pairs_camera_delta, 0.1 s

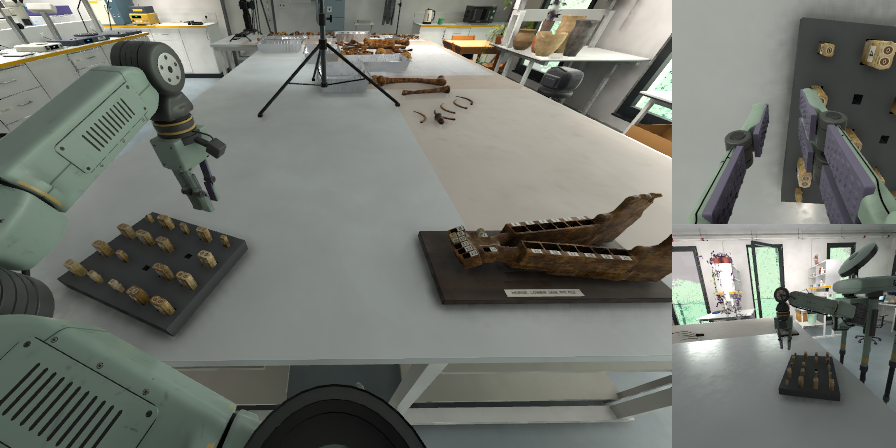R -282 -57 544, 0 73 68, -27 65 -71, 26. Base. Head -1 43. Camera 451, 0 -73 -68

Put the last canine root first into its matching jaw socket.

position x=-58 y=-3 z=+9 rotation rx=+0.5 ry=+1.1 rz=+1.7
